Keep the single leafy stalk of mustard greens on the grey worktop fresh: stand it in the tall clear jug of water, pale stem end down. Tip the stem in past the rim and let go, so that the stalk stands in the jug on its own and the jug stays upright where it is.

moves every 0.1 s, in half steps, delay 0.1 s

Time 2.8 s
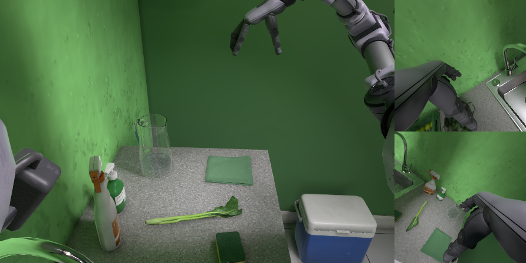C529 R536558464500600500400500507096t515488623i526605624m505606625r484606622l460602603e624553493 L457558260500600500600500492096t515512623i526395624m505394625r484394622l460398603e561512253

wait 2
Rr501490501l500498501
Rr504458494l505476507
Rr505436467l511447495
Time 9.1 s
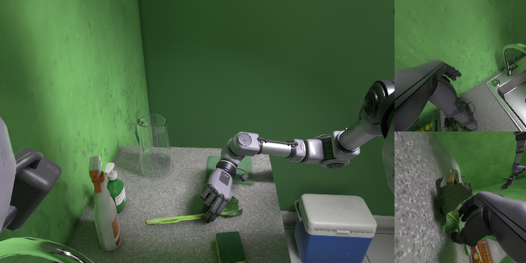C529 R501672427438572468513469406032t514524625i523572625m505570625r489540566l473538560e605642465 L457558260500600500600500492096t515512623i526395624m505394625r484394622l460398603e561512253

Rt501505500i500496500m500495500
R500504500t501505500i500496500m500495500
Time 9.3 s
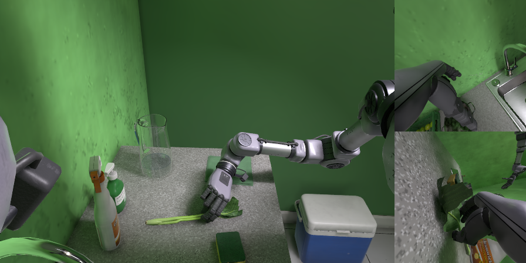C529 R501672427439572468513469406028t514526625i523570625m505568625r489540566l473538560e605642465 L457558260500600500600500492096t515512623i526395624m505394625r484394622l460398603e561512253

R500506498t501505500i500496500m500495500
Rt502505500i500496500m500495500
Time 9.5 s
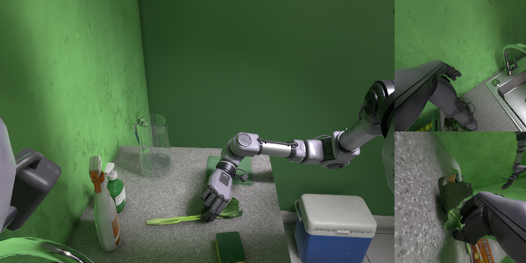C529 R501672427439572469512470406021t513529624i522567625m505564625r489540566l473538560e605642465 L457558260500600500600500492096t515512623i526395624m505394625r484394622l460398603e561512253

Rt502505500i500496500m500495500
Rt502500500i500496500m500499500
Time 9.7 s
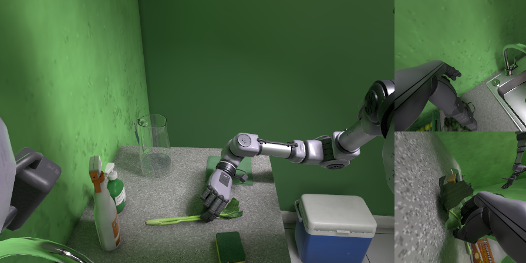C529 R501672427438572469513470406018t513531624i522565625m505562625r489540566l473538560e605642464 L457558260500600500600500492096t515512623i526395624m505394625r484394622l460398603e561512253

Rt502505499i500499500m500497499l500500499
Rt503516495i500494498m500493496r500500498l500500498
Rt504526490i499490496m500488494r500500497l500500497
Rt505528488i499487495m500486493
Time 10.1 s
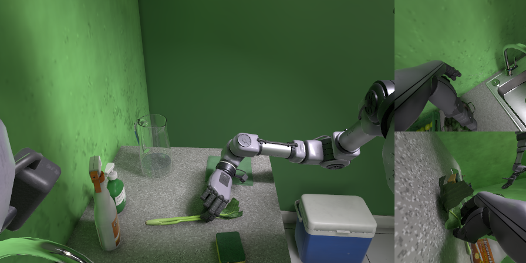C529 R501672427438572469513470406016t513531624i522564625m505561626r489540566l473538560e605642464 L457558260500600500600500492096t515512623i526395624m505394625r484394622l460398603e561512253

Rt505527489i499488496r500500497l500500497
Rt504521492i499488496m500487495r500500497
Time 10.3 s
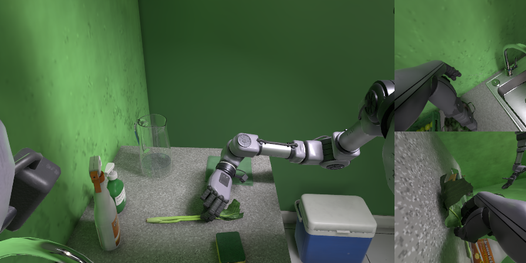C529 R501673427439572468513469406012t513536623i522563625m505560625r489540563l473538557e605642464 L457558260500600500600500492096t515512623i526395624m505394625r484394622l460398603e561512253

Rt503517494i499490497m500489495l500500498
Rt504519493i499488497m500488495r500500497l500500498
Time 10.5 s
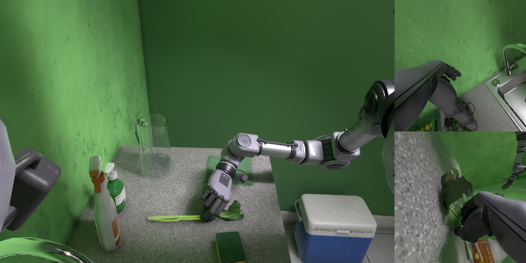C529 R501673427439572468513469406011t513536623i522563625m505560625r489540562l473538556e605642464 L457558260500600500600500492096t515512623i526395624m505394625r484394622l460398603e561512253

Rt504522491i499487496m500487494l500500498
Rt504524490i499486495m500486493r500501497l500501498
R500500502500502500500r500501497l500501498
